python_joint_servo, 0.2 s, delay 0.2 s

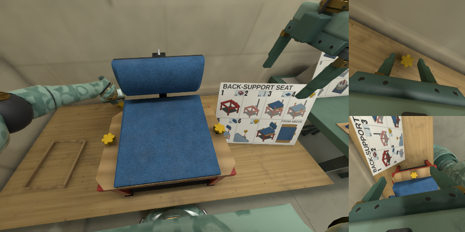R joints 141 64 -97 117 -111 134 -84, 392 -293 410, 2 1 -100, -100 -1 -2, 110. L joints 94 25 -116 56 -127 49 -127, 731 278 71, 55 14 -83, 25 -97 0, 56. Torso joints 260. Base. Camera 175 -8 568, 62 -7 -78, -11 -99 0
right.servo_j([2.459, 1.109, -1.699, 2.041, -1.936, 2.340, -1.461])
right.gripper.move(0.110)
left.servo_j([1.643, 0.436, -2.029, 0.975, -2.214, 0.858, -2.209])
left.gripper.move(0.056)
torso.move(0.260)
base.move(0.000, 0.000, 0.000)

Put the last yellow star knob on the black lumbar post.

left.servo_j([1.591, 0.403, -2.013, 0.891, -2.180, 0.804, -2.261])
